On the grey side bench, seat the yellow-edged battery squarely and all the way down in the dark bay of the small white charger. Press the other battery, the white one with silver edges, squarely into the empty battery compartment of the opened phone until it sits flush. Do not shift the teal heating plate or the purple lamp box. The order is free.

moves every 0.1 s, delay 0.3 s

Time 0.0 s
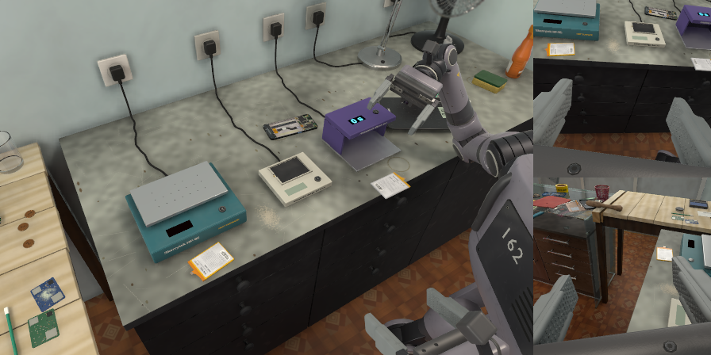C546 R564631419437525427422480560094e638677452 L544632313466545582593503537094e568667227

hold
R500498500 L500497500
R500491500e500491500 L500491500e500491500
R500482500e500482500 L500483500e501483500
R500476500e500476501 L500476500e500476500
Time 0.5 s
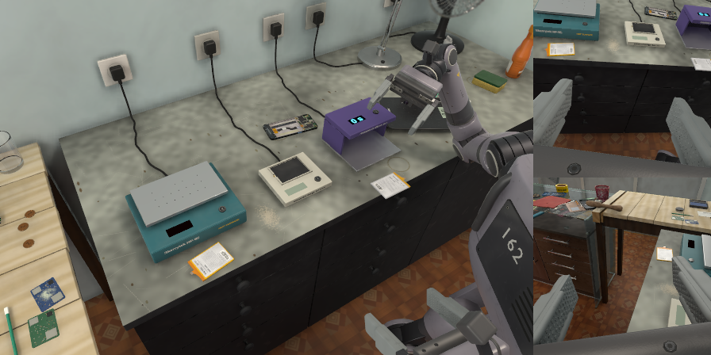C546 R564631419437525427422480560094e637677452 L544632313466545582593503537094e568667227

R500473500e498475503 L500473500e497474501
R500475500e498476502 L500475500e497475501
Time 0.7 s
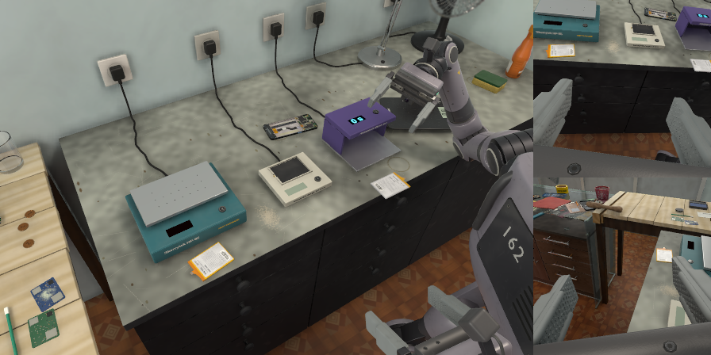C546 R564627420437525427422480560094e637673452 L544628313466545582593503537094e568663227

R500478500e500479500 L500478500e499478500
R500480500e501480499 L500480500e501479500
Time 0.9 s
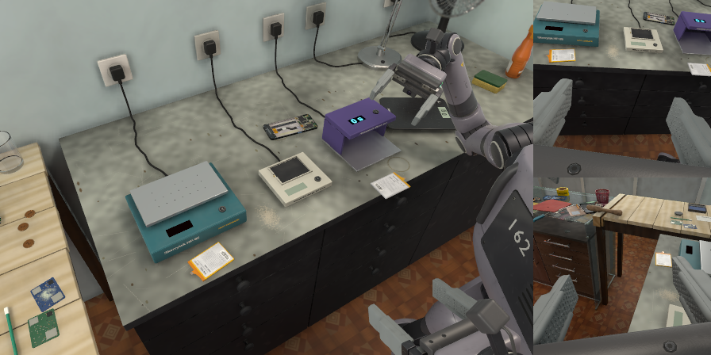C546 R564621419437525427422480560094e637667453 L544622313466545582593503537094e567657227

R500481500e501480498 L500481500e502481499
R500487500e503484496 L500487500e505486499
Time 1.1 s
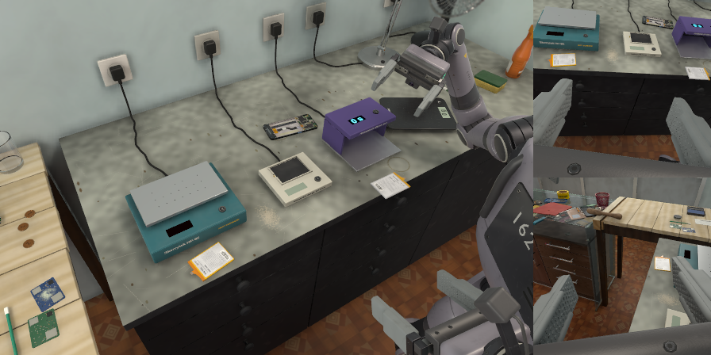C546 R564617419437525427422480560094e637663453 L544618313466545582593503537094e567653227

hold
hold
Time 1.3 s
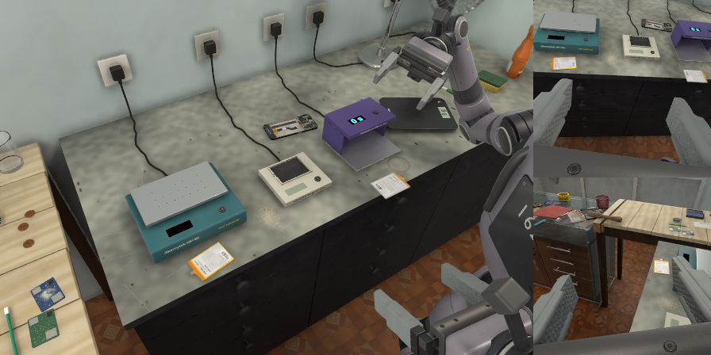C546 R564613420437525427422480560094e637661453 L544614313466545582593503537094e567651227

hold
hold
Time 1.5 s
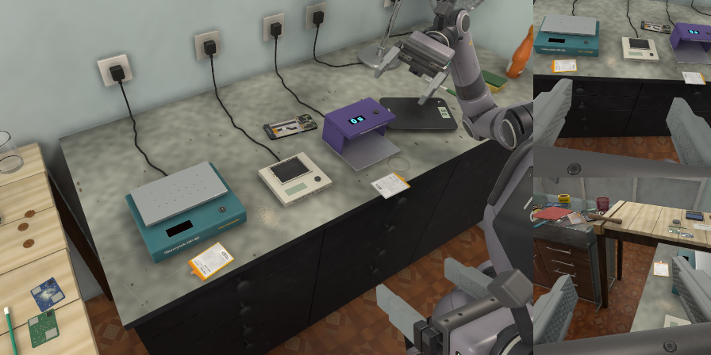C546 R564611419437525427422480560094e637657452 L544612313466545582593503537094e568647227

hold
R503512502502503497500 L500499500
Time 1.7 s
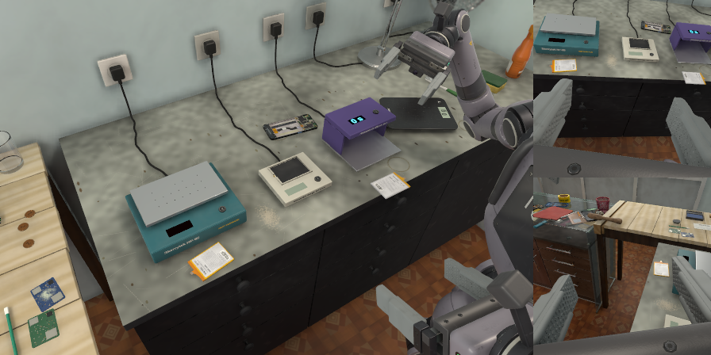C546 R564611419437525427422480560094e638657452 L544612313466545582593503537094e568647227

R505526504504506494490
R508539506506509490500
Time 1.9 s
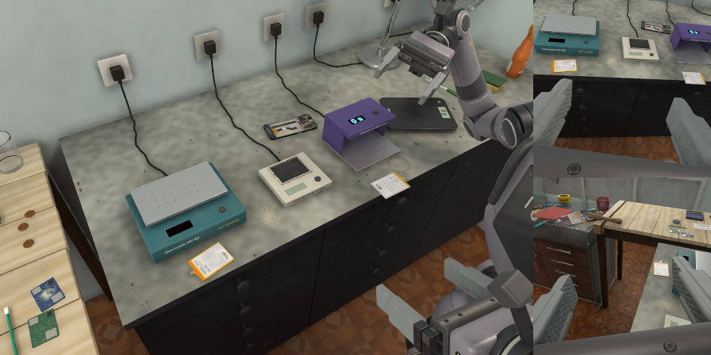C546 R564611419437525427422480560094e638657452 L544612313466545582593503537094e568647227

R510547507507510488500
R511552508508511487500
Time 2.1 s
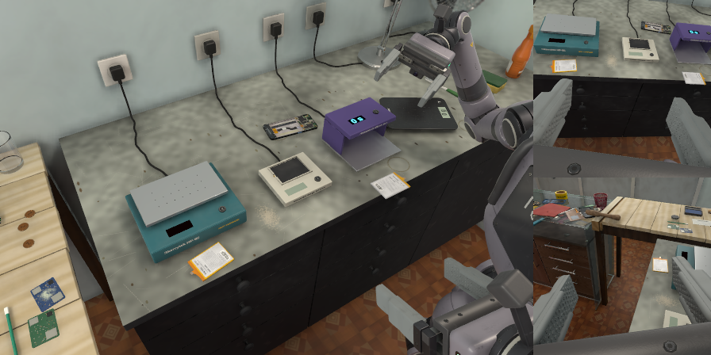C546 R565615420436528429424481562094e639657451 L544612313466545582593503537094e568647227

R511553508508511486500
R512553508507511485500e530505475
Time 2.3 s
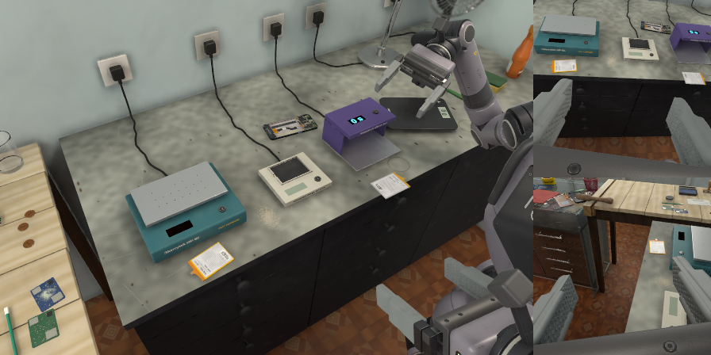C546 R567626422433539437427485567084e645662445 L544612313466545582593503537094e568647227

R513554508507510485500
R513554508507510485500
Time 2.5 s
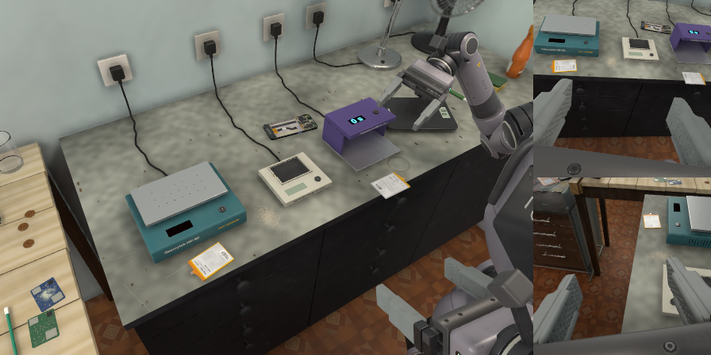C546 R569634423432546443431486571084e648664442 L544612313466545582593503537094e568647227

R513554508506510484500
R514553508505510484500
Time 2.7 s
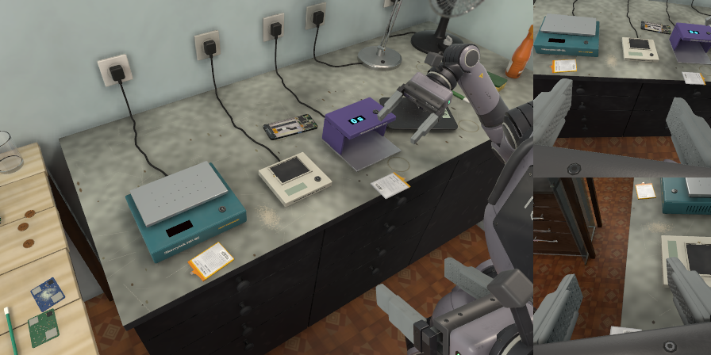C546 R572648425434558452436491577084e657665433 L544612313466545582593503537094e568647227

R514551507505509485500
R512543506504508487500
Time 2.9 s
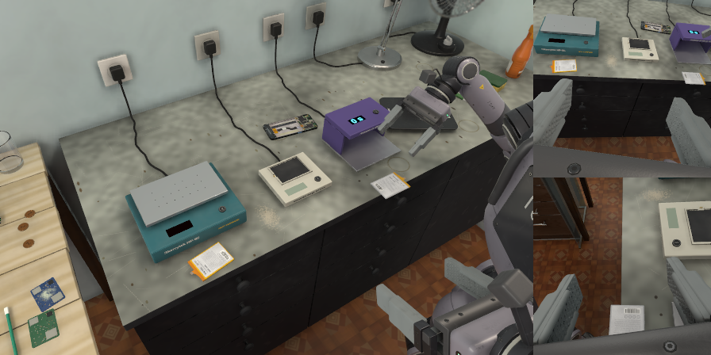C546 R575660427438567460441494581084e662666428 L544612313466545582593503537094e568647227

R509532504503506490500
R505518502
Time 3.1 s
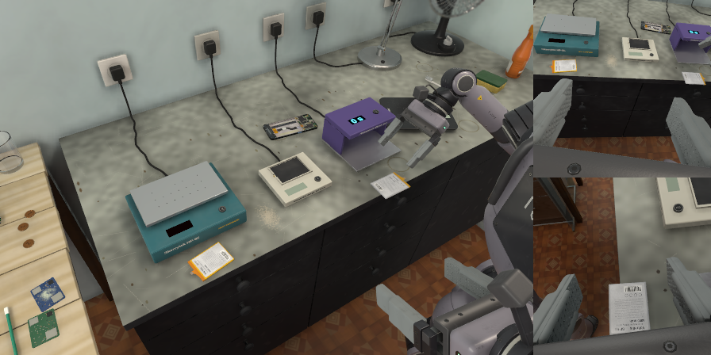C546 R577668428442573464445497584084e664666426 L544612313466545582593503537094e568647227

R502506501501501498500
hold
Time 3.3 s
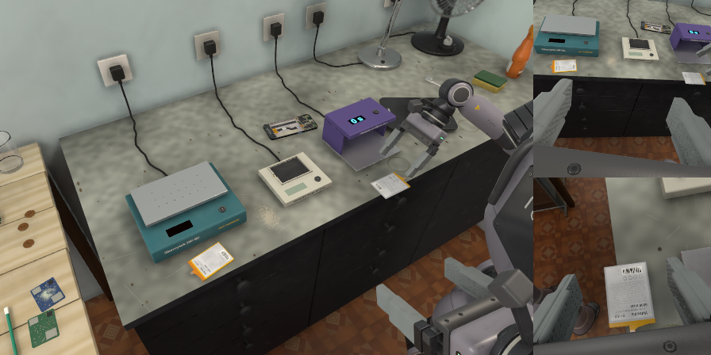C546 R580676429447579469449499586084e667665422 L544612313466545582593503537094e568647227

hold
R499511499500500500494
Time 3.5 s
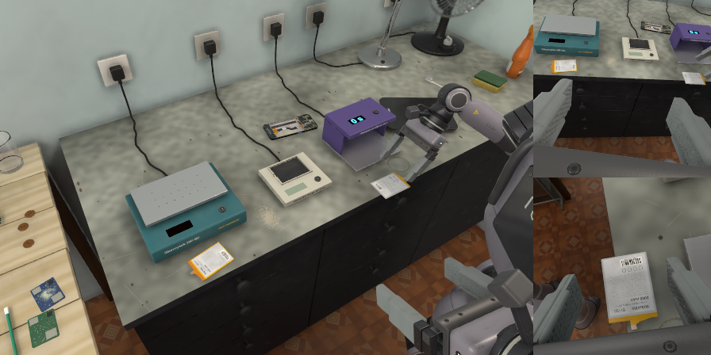C546 R580679429449581471451500587084e669665420 L544612313466545582593503537094e568647227

R498522499
R498528498
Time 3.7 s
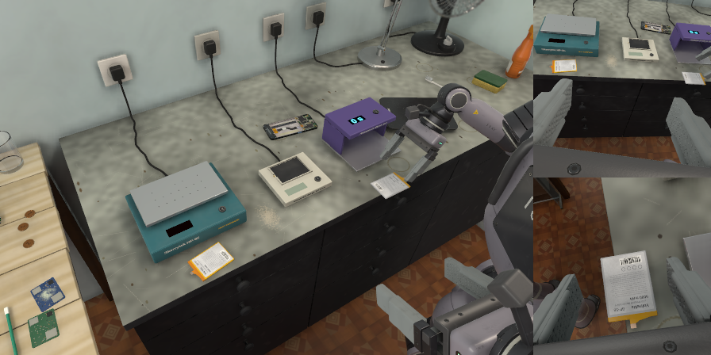C546 R581679429449581471451500587084e669665420 L544612313466545582593503537094e568647227

R498527498
R498522499
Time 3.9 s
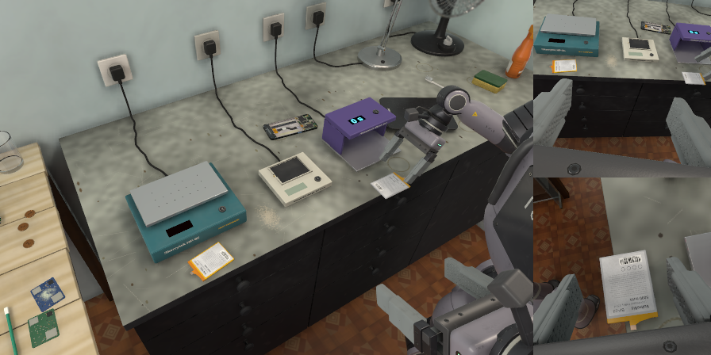C546 R580682429449581471451500587084e669665420 L544612313466545582593503537094e568647227

R499515500
hold
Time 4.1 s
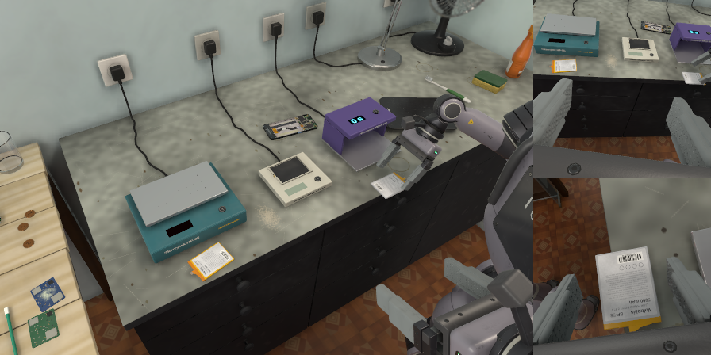C546 R580688429449581471451500587078e669666417 L544612313466545582593503537094e568647227

R500502499
hold
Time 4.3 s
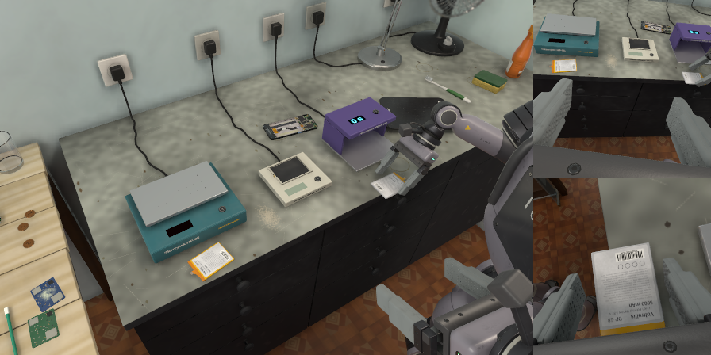C546 R579692429449581471451500587078e669667415 L544612313466545582593503537094e568647227

R500500500
hold
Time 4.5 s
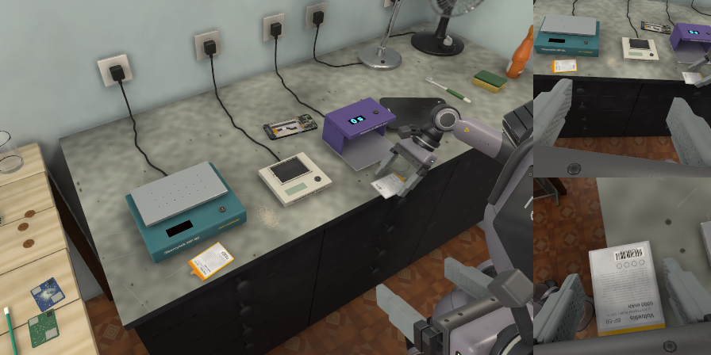C546 R579693428449581471451500587078e669667414 L544612313466545582593503537094e568647227

hold
R500500500500500500492
R499499500
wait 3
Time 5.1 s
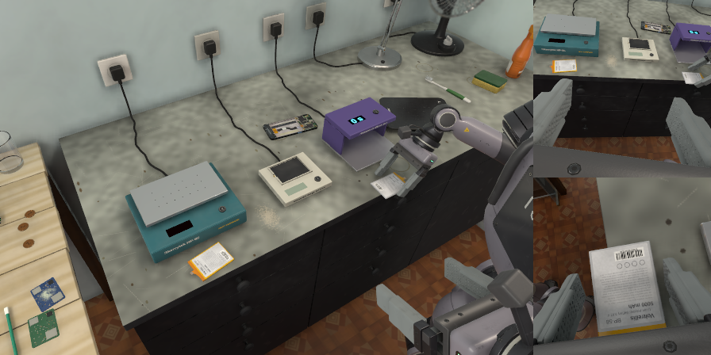C546 R579693428449581471451500587078e669667414 L544612313466545582593503537094e568647227

R500500500500500500492
hold
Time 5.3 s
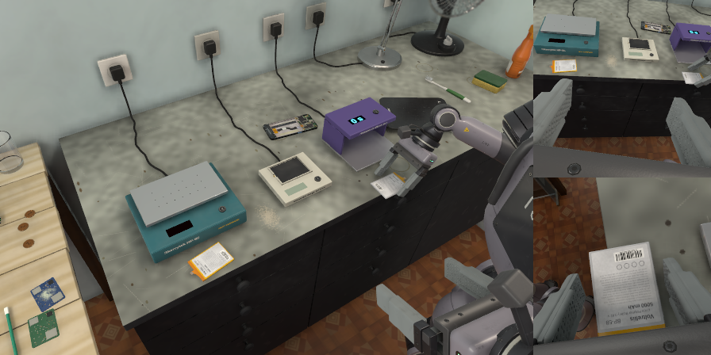C546 R579693428449581471451500587078e669667414 L544612313466545582593503537094e568647227

R500500500500500500492
hold
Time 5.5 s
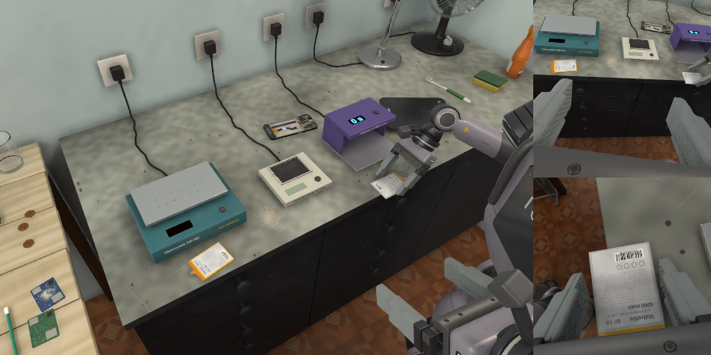C546 R579693428449581471451500587063e669667414 L544612313466545582593503537094e568647227

hold
R493490497
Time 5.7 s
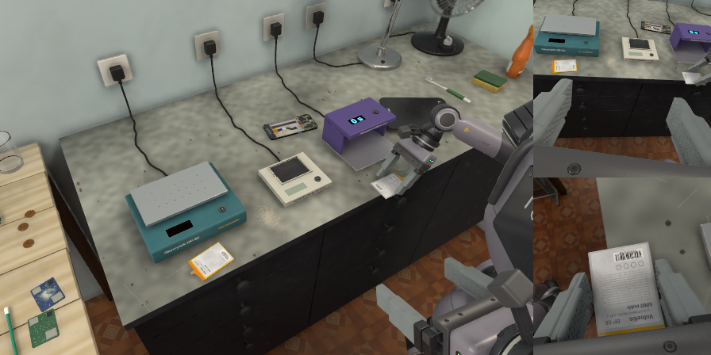C546 R579693428449581471451500587063e669667414 L544612313466545582593503537094e568647227

R484480494
R472474488
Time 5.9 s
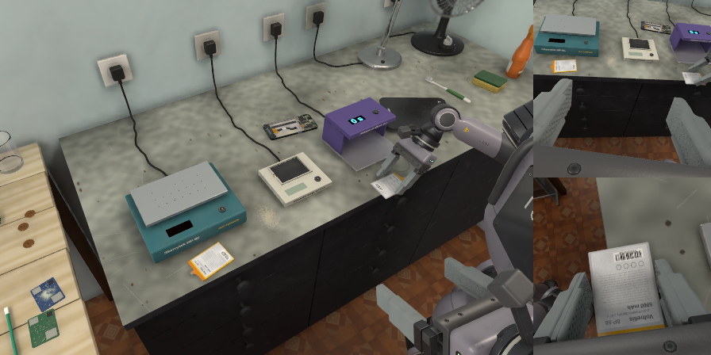C546 R579693428449581471451500587063e669667414 L544612313466545582593503537094e568647227

R462473484
R455473483500501501500
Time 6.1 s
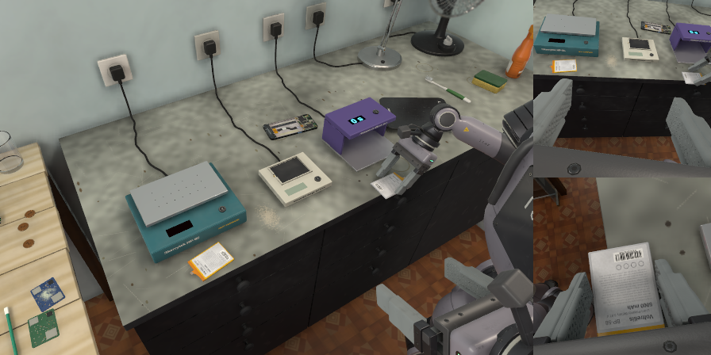C546 R578692428449581471451500587063e669667415 L544612313466545582593503537094e568647227

R453474487e446506536
R452477497499500501500
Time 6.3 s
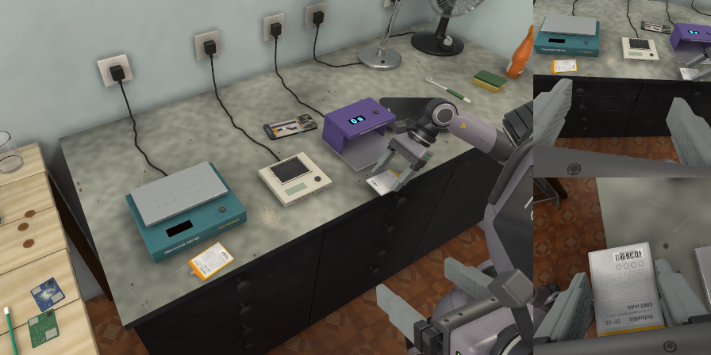C546 R573686426449581471451500587063e664669421 L544612313466545582593503537094e568647227

R452480509
R454485522
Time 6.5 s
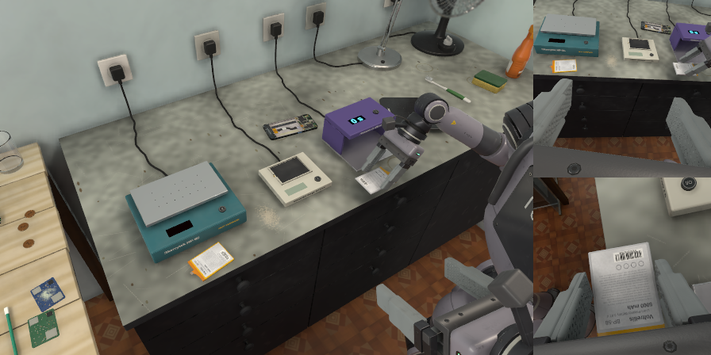C546 R561680421448581472452500587063e648671433 L544612313466545582593503537094e568647227

R456488531500500502500
R460492538
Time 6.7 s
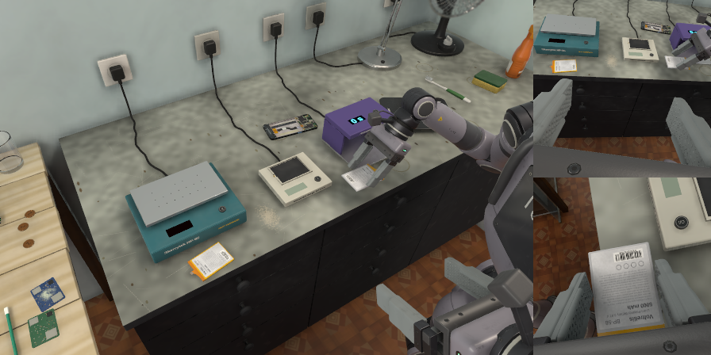C546 R551675421448581471451500587063e637669440 L544612313466545582593503537094e568647227

R464495542499499501500
R467498545499499501500e473485513
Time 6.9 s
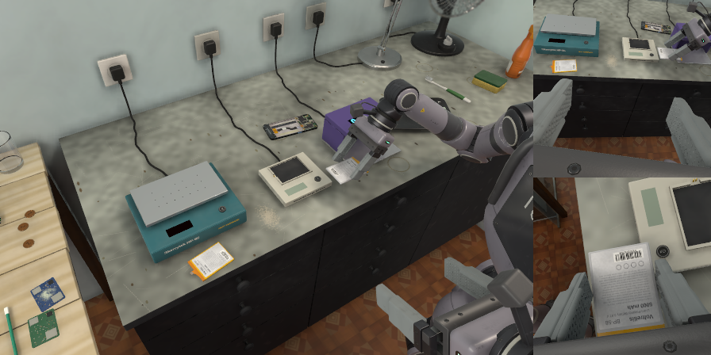C546 R542673427449581471451500587063e628666446 L544612313466545582593503537094e568647227

R468499547e473485511
R470501548e474483510
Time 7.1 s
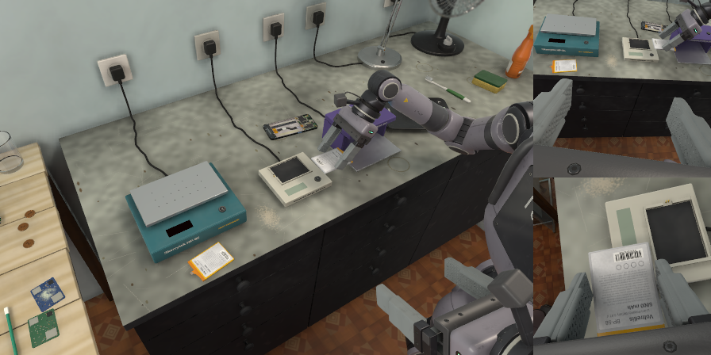C546 R535671432448580471451500587063e625664448 L544612313466545582593503537094e568647227

R473502549e474481510
R475504550e473481507
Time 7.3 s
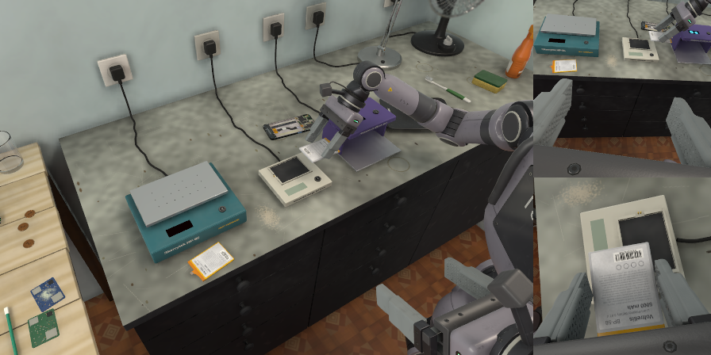C546 R528671441448580469450501587063e619660451 L544612313466545582593503537094e568647227

R478507552501501501500e472481505
R483511552501503500500e473482503
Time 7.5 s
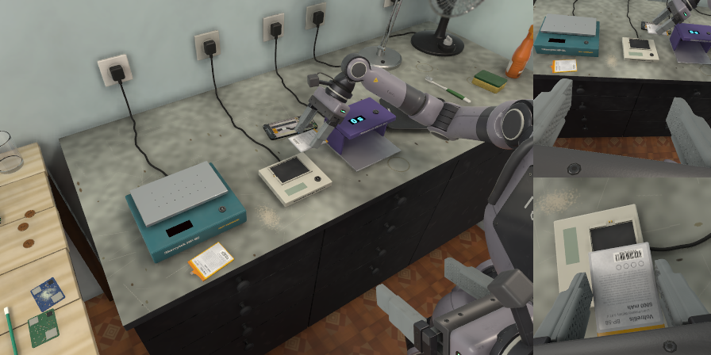C546 R521671451448579469450501587063e613657453 L544612313466545582593503537094e568647227

R490517552501505499500
R502523549502507497500
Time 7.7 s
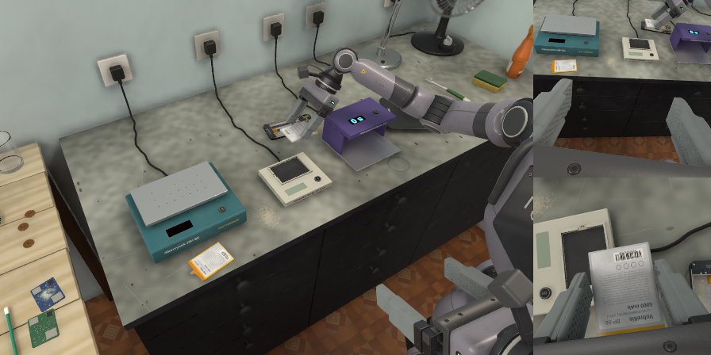C546 R515672464448579469450501587063e605650455 L544612313466545582593503537094e568647227

R512528544502509497500
R515527536502509497500
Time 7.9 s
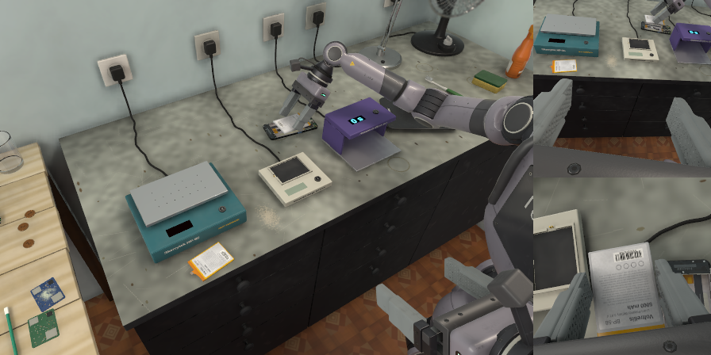C546 R512673472447580470451501587063e602648456 L544612313466545582593503537094e568647227

R513521527502507497500
R507511514501504498500
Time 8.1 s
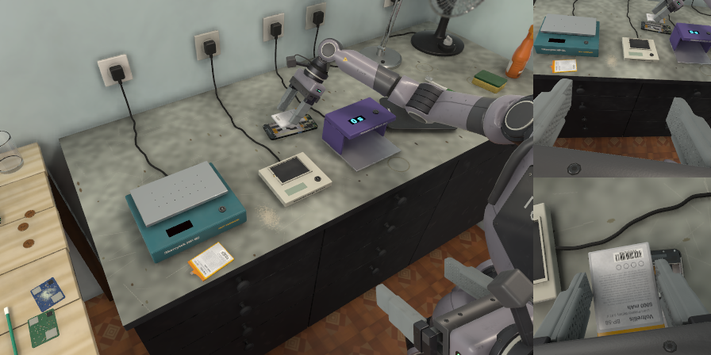C546 R512677482447581473455501590063e598645456 L544612313466545582593503537094e568647227

R503505504
hold
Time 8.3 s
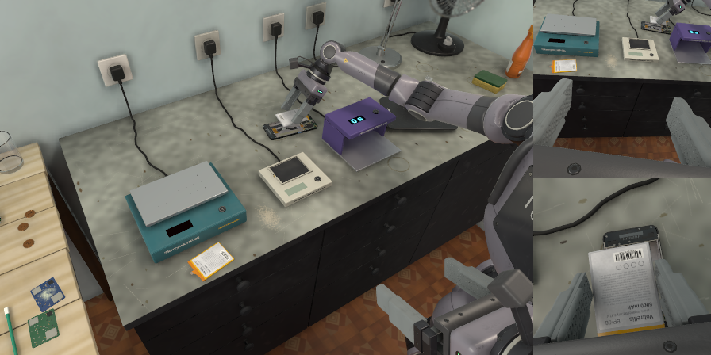C546 R515683490447582478462500592063e598644457 L544612313466545582593503537094e568647227

hold
hold
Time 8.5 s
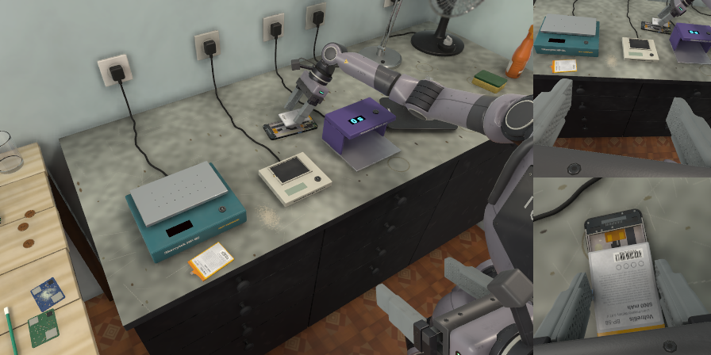C546 R517686494448583480465500594063e598644457 L544612313466545582593503537094e568647227

R500499500
R496502498
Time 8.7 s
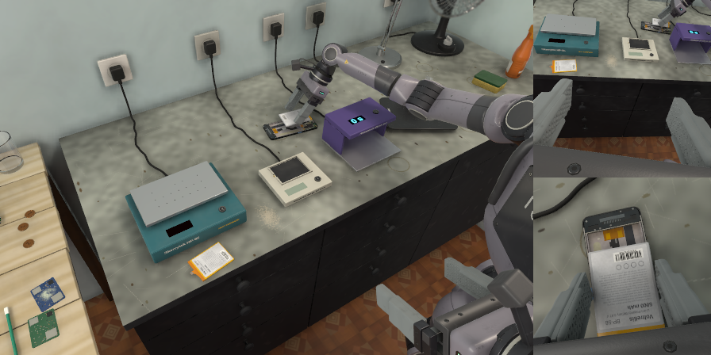C546 R517686494448583480465500594063e598644457 L544612313466545582593503537094e568647227

R490507494500499500500
R488512492500498500500
R490512494
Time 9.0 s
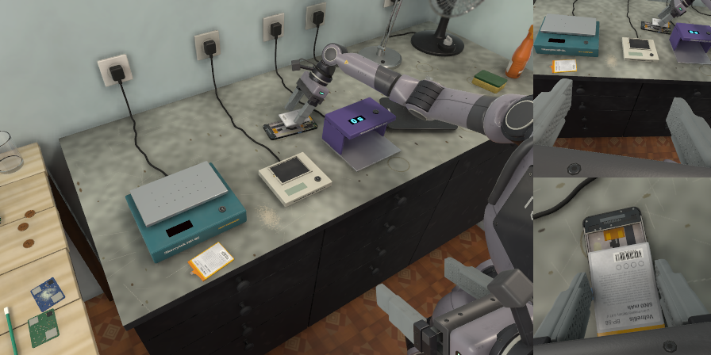C546 R517686494448583480465500594063e598644457 L544612313466545582593503537094e568647227

R494509496501499500500
hold
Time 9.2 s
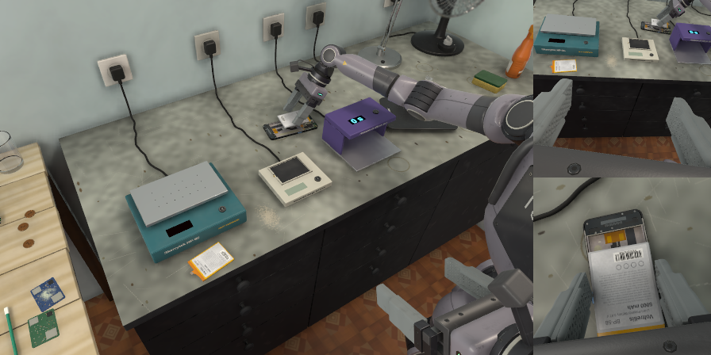C546 R515687493448583480464500593063e597644456 L544612313466545582593503537094e568647227

R500501499
R500500500
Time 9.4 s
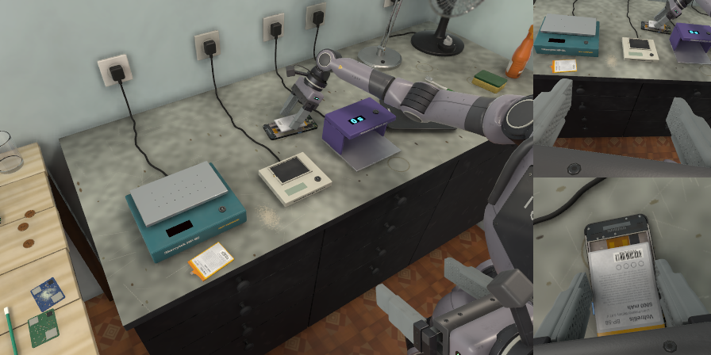C546 R513690491449583479463500593063e594645455 L544612313466545582593503537094e568647227

hold
R500500500
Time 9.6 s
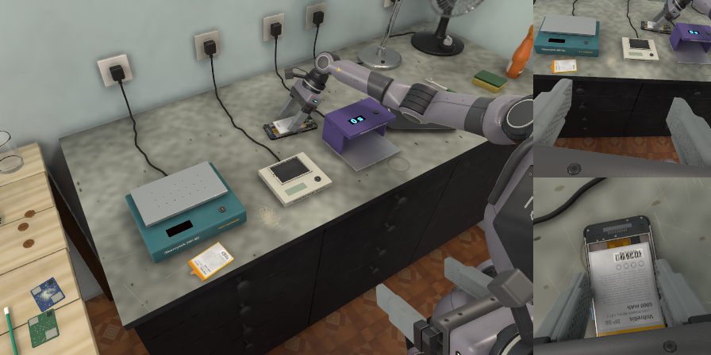C546 R512691491449583480463499593063e594645454 L544612313466545582593503537094e568647227

R498501499
R494501498
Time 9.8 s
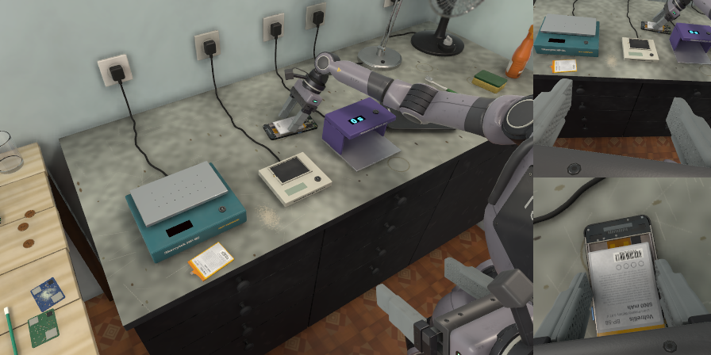C546 R512691491449583480463499593063e594645455 L544612313466545582593503537094e568647227

R492502498
R495503499
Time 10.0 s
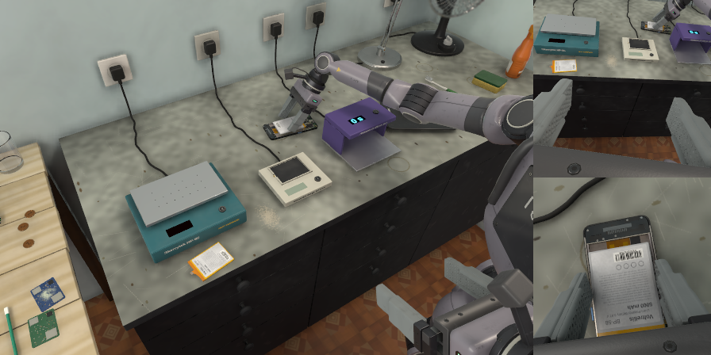C546 R512691491449583480463500593063e594645454 L544612313466545582593503537094e568647227

R499502500
hold
